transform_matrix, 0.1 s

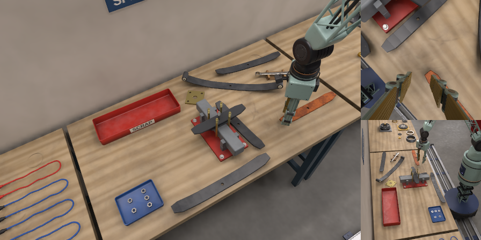R 627 -97 95, 1 -2 -100, 67 -74 2, 53. Base. Camera 224 539 960, 57 -23 -79, -48 -87 -9
matrix: 0.742 0.670 0.010 0.627 0.670 -0.742 -0.018 -0.097 -0.005 0.020 -1.000 0.095; gripper: 0.053
base: 0.000 0.000 0.000

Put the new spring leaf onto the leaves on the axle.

matrix: 0.894 0.447 -0.002 0.619 0.447 -0.894 0.003 -0.041 0.000 -0.004 -1.000 0.107
